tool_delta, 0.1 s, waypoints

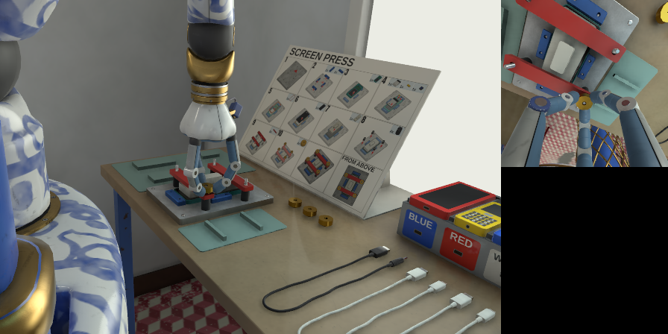R -58 302 713, 0 100 2, 54 2 -84, 19, tips 0 -18 146, 15 9 146, -15 9 146. Base. Camera 359, 2 35 94, 100 -6 0

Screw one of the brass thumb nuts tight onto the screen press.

R500499500500500496501t500499500i501501500m499500500 B499501500
